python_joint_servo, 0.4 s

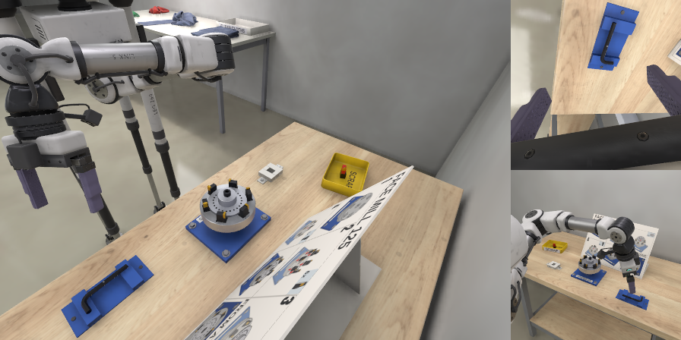R joints -32 106 71 122 84 87 145, 620 -248 998, 29 -19 -94, 83 54 14, 110. Torso joints 560. Base. Camera 1058 -245 1329, -52 57 -64, 72 69 2
arm.servo_j([-0.551, 1.843, 1.239, 2.123, 1.467, 1.521, 2.531])
arm.gripper.move(0.110)
torso.move(0.560)
base.move(0.000, 0.000, 0.000)

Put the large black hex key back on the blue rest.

finish()
